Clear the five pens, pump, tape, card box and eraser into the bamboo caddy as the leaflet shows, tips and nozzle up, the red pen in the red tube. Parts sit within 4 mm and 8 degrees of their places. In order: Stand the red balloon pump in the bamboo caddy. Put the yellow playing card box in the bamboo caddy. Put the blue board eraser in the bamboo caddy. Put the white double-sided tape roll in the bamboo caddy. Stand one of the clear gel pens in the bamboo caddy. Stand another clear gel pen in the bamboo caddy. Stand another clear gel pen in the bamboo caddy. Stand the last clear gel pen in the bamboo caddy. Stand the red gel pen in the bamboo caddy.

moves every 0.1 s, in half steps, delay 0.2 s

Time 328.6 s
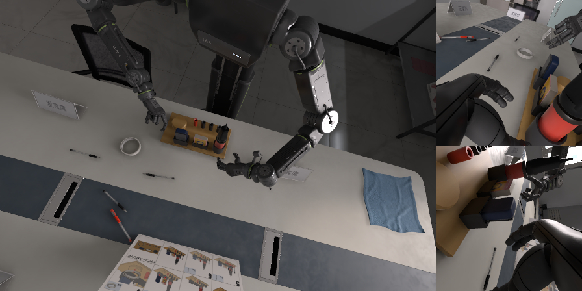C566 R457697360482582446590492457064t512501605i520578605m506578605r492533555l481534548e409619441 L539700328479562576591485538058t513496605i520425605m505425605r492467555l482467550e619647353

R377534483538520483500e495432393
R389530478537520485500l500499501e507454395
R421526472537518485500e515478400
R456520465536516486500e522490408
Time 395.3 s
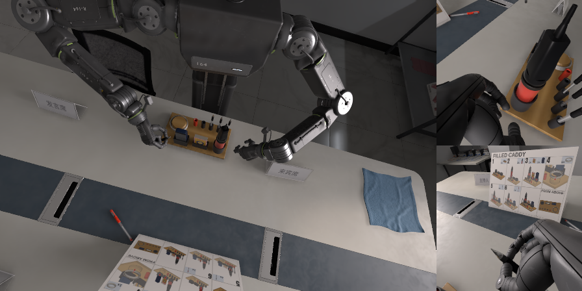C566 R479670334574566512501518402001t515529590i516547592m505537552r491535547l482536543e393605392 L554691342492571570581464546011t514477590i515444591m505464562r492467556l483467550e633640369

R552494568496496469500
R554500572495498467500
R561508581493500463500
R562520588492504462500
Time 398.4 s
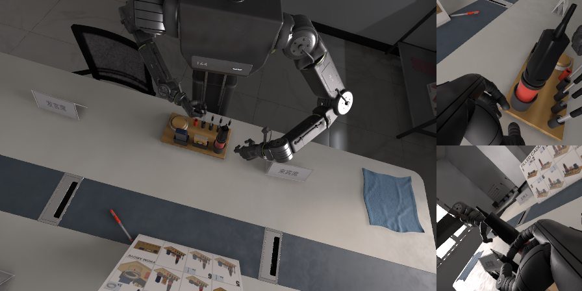C566 R515685377600502503503507400001t515529590i516547592m505537552r491535547l482536543e437640448 L554691342492571570581464546011t514477590i515444591m505464562r492467556l483467550e633640369

R498508501
R500510500
R500518500
R500526500
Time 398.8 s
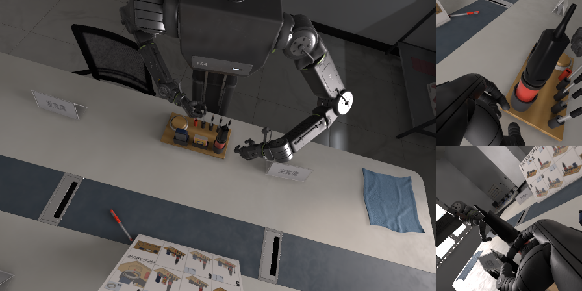C566 R515686377600502503503507400001t515529590i516547592m505537552r491535547l482536543e438641447 L554691342492571570581464546011t514477590i515444591m505464562r492467556l483467550e633640369

R500534500
R498540501e522520496
R498540501e523520493
R500534500
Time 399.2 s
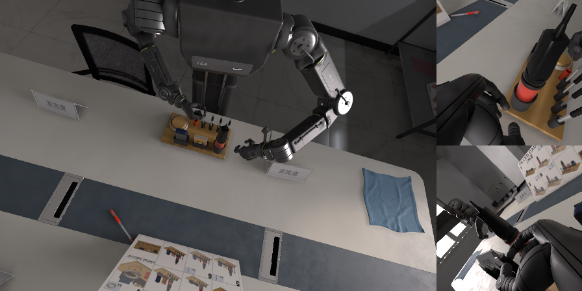C566 R515690377600502503503507400001t515529590i516547592m505537552r491535547l482536543e440643446 L554691342492571570581464546011t514477590i515444591m505464562r492467556l483467550e633640369

R501522502
hold
hold
hold
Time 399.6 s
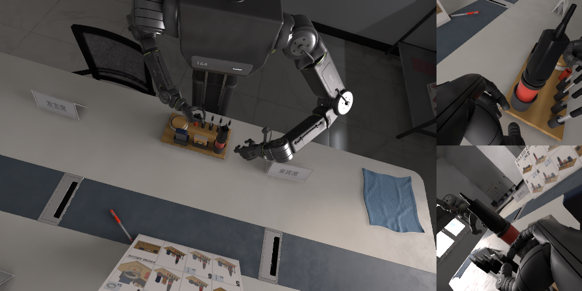C566 R515697377600502503503507400001t515529590i516547592m505537552r491535547l482536543e443646445 L554691342492571570581464546011t514477590i515444591m505464562r492467556l483467550e633640369

R498500501t500502500i500497499
R496500500t499500500i500499500
Rt500499500i500501500
R494500501t500498499i500502499
R482498500t500498499i500503499
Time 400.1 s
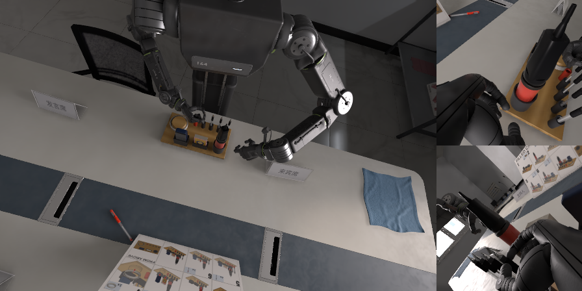C566 R515697377600502503503507400002t515528590i516547592m505537552r491535547l482536543e443646445 L554691342492571570581464546011t514477590i515444591m505464562r492467556l483467550e633640369

R469492500t500497500i500503500
R457480495501502502500t500495501i499507500m500499504r500500502l500499503
R449464487503504505500t500497501m500500505r500499503
R452436475505510515500i499504500m500500506r500499506
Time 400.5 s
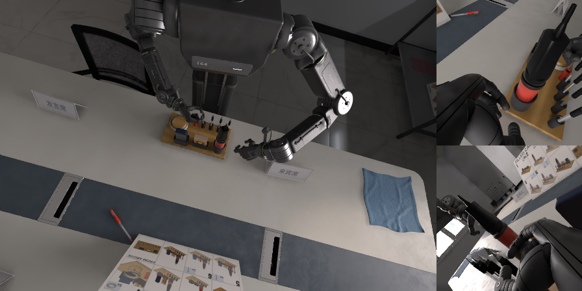C566 R511696377600503503503507400006t515525590i516551592m505537553r491535547l482535543e441645445 L554691342492571570581464546011t514477590i515444591m505464562r492467556l483467550e633640369

R456410462510514524500m500500505l501499504
R454408443513518531500m500500504l500499503
R447426426514520533500m500500503r500500502l500500502
R438464412513522534500m500500502r500500502l500500501
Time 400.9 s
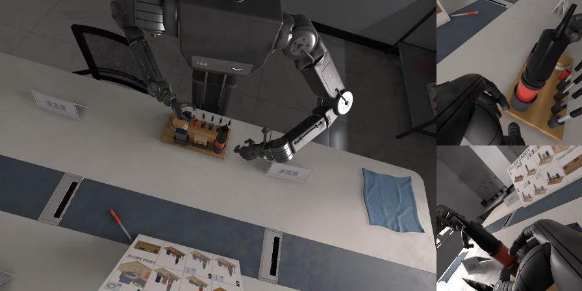C566 R502685372599514498496512401011t515523590i515556592m505537560r491534553l482534547e431636447 L554691342492571570581464546011t514477590i515444591m505464562r492467556l483467550e633640369

R432500404512522532500
R428524400512520532500
R428536400512520532500r500500501l500500501
R427540398512520532500e435490378
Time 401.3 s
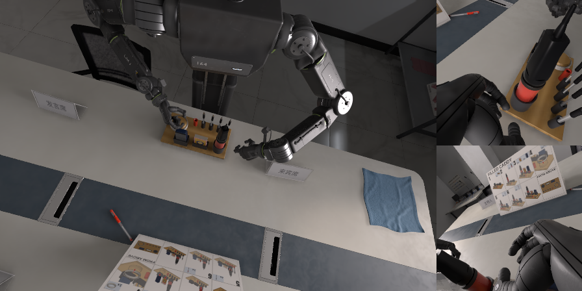C566 R491680356593535488481517403011t515523590i515556592m505537562r491534555l482534549e414628437 L554691342492571570581464546011t514477590i515444591m505464562r492467556l483467550e633640369

R426540401513520534500e446486379
R423538400513520534500l501499500
R424538402513518534500
R426540401513518534500l501499500
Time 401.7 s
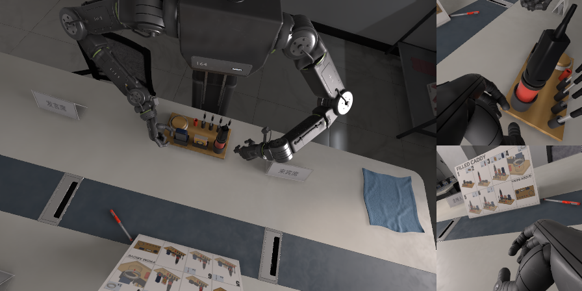C566 R478688337583553482467519408011t515523590i515556592m505537562r491534555l481534549e403627416 L554691342492571570581464546011t514477590i515444591m505464562r492467556l483467550e633640369

R427538402513518534500l500500501
R429538403514518533500
R429538403514518533500
R430538401512518532500
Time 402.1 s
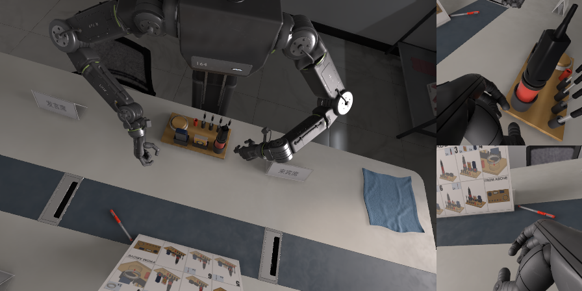C566 R464696319568570478453518414011t515523590i515556592m505537562r491534555l482533550e400627400 L554691342492571570581464546011t514477590i515444591m505464562r492467556l483467550e633640369

R430538401512518532500
R430538401512518532500
R430538401513520534500e538540425
R435536401513520534500e545538420
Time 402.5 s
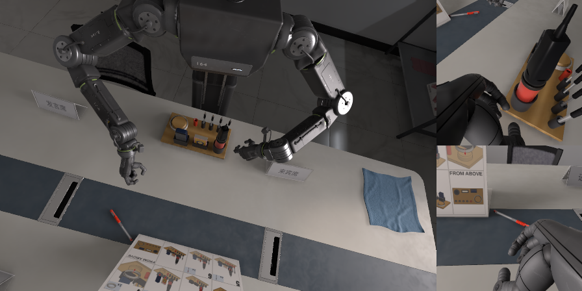C566 R450704301551583478441515421011t515523590i515556592m505537562r491534556l482533550e403633388 L554691342492571570581464546011t514477590i515444591m505464562r492467556l483467550e633640369

R437532400512518532500
R445526404511516530500
R456518412509516527500
R469510424507514523500
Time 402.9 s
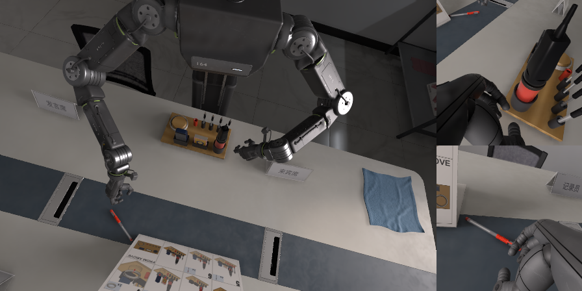C566 R438711283532593481430509429011t515523590i515556592m505537562r491534556l482533550e410640374 L554691342492571570581464546011t514477590i515444591m505464562r492467556l483467550e633640369

R477506436505512520500
R483502448504508516500
R488500459503506514500
R494498474
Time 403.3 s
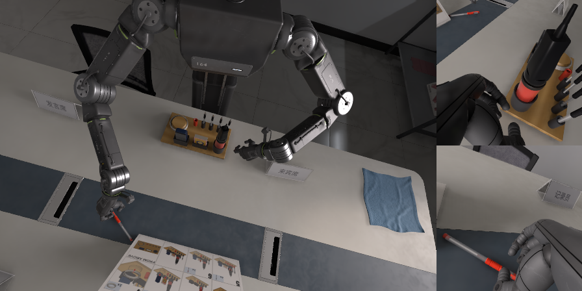C566 R431713269518597484424503435011t515523590i515556592m505537562r491534556l482533550e420643361 L554691342492571570581464546011t514477590i515444591m505464562r492467556l483467550e633640369

hold
hold
hold
hold
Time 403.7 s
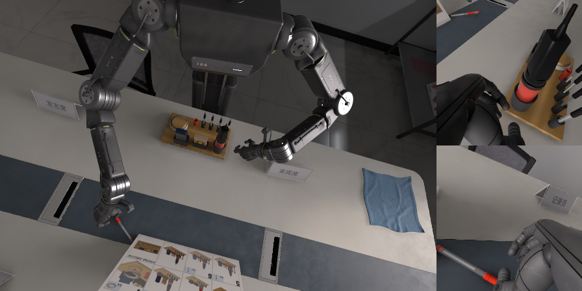C566 R430713264512598485423500436011t515523590i515556592m505537562r491534556l482533550e425644356 L554691342492571570581464546011t514477590i515444591m505464562r492467556l483467550e633640369

R501520502t500502500i500498500
R500540504500498500500t500504499i500496499m500500498r500500498l501500498
R500556504500496500500t500501500i500499500m500500501r500499500l501500500
R500560504500494500500m500500501
R500556504r500500501l500500501
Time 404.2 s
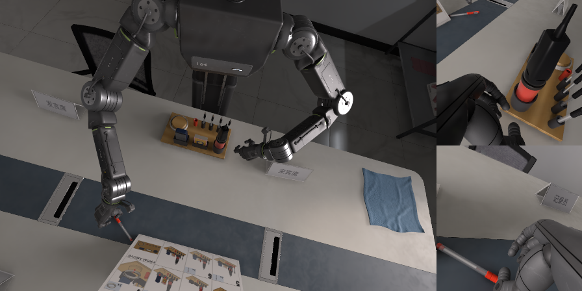C566 R430716264513598485423500436009t515524590i515554592m505537562r491534555l482533550e426645355 L554691342492571570581464546011t514477590i515444591m505464562r492467556l483467550e633640369

R502546504
R501536502
R501526502500500500500
R501516502
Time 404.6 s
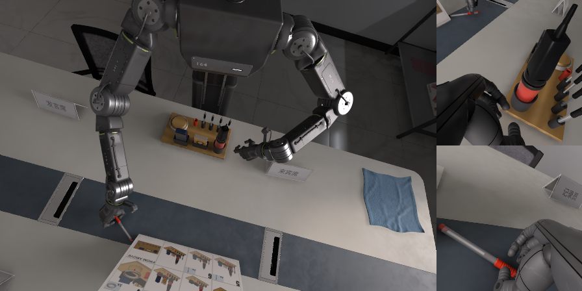C566 R430727265513598485425500434009t515524590i515555592m505537563r492534556l482533550e432648353 L554691342492571570581464546011t514477590i515444591m505464562r492467556l483467550e633640369

hold
hold
hold
Rt500502501i500498501
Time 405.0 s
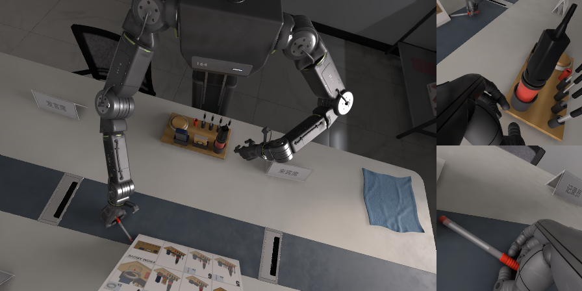C566 R430730265513598485425500434009t515524590i515554591m505537563r492534556l482533550e435649352 L554691342492571570581464546011t514477590i515444591m505464562r492467556l483467550e633640369

Rt500504501i500496501
hold
Rt500503500i501495500
Ri501495500
hold
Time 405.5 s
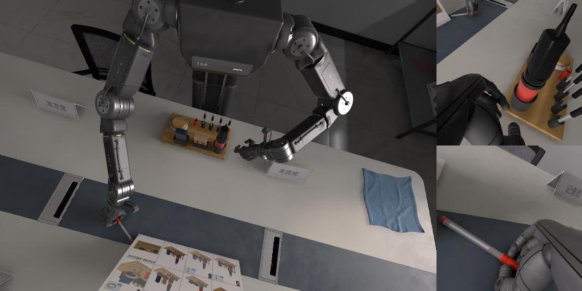C566 R430730265513598485425500434003t515528590i515551592m505537563r492534556l482533550e435649352 L554691342492571570581464546011t514477590i515444591m505464562r492467556l483467550e633640369

Rt500498500i499500500
Rt500501499i500498499m500500498r500500498l500500498
Rt500503498i500497498m500500497
Rt500503499r500500497l501500498
Rt500504499i500496499m500500497l501500498
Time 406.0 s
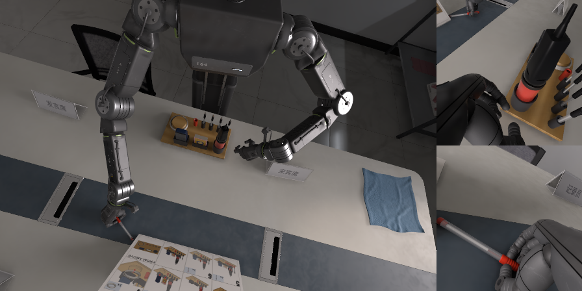C566 R430730264513598485425500434002t515528589i515548591m505537562r492534555l482533549e435649352 L554691342492571570581464546011t514477590i515444591m505464562r492467556l483467550e633640369

Rm500500497r500500498
Rr500500498l500500498
Ri501496499m500500497r500500498l500500498
R500498504
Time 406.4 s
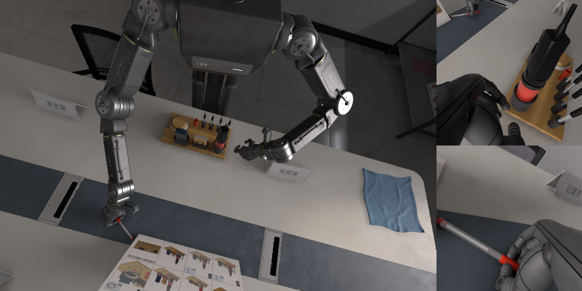C566 R430730265513598485425500434001t515528589i516547591m506537558r492534552l483533547e435649352 L554691342492571570581464546011t514477590i515444591m505464562r492467556l483467550e633640369

R499488503t501504499m500500498r500500498l500501498e487492500
R503474505502502499500t501505499m500500498r500500498
R508462516506508495500t500503500i500497499r500501498
R515460535511516490500t500502500i500498499
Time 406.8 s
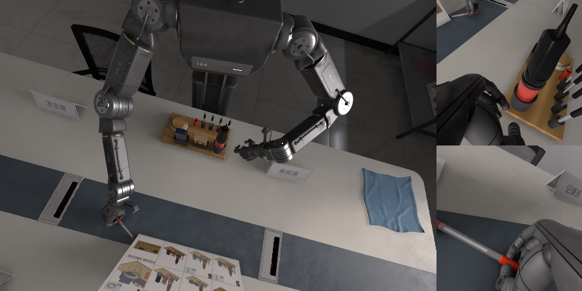C566 R430729265513598485425500434001t515528590i516547591m506537555r492533550l482534545e435649352 L554691342492571570581464546011t514477590i515444591m505464562r492467556l483467550e633640369

R524464553517522485500t500502499i500497499m500500501r500502500l500500501
R531468563522528482500t501503498m500500502r500501501
R535472570526530480500t501504498i501496498
R535474570526532480500m500501500
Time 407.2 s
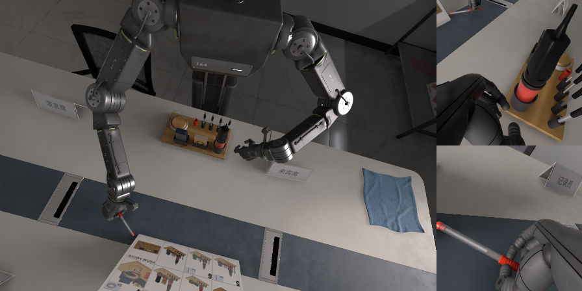C566 R433723271518598491419509442001t515528590i515547592m506537554r492535549l482534545e428647356 L554691342492571570581464546011t514477590i515444591m505464562r492467556l483467550e633640369

R535474570526532480500t500504498i501495497r500501499l500501499
R535474570525532479500t500505498m500501498r500501498l500501498e477488512
R536474572527532478500i501495497e471476505
R534474572527532478500m500500498e465466497
